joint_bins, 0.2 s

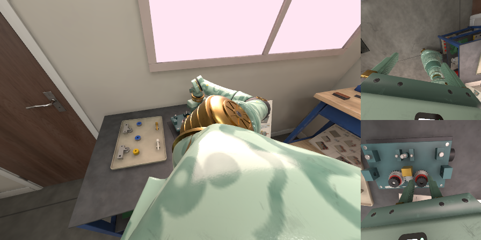R joints 126 131 -117 95 -144 108 156, 132 -667 101, 1 -1 -100, -66 -75 0, 35. L joints 134 51 -111 88 159 -128 80, 466 334 424, 1 0 -100, 0 -100 0, 110. Torso joints 399. Base. Head -74 42. Camera 68 -80 592, 20 -71 -67, -96 -27 0

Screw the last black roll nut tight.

115 125 130 128 143 116 61 81 128 128 128 128 128 128 128 255 128 128 128 128 128 128
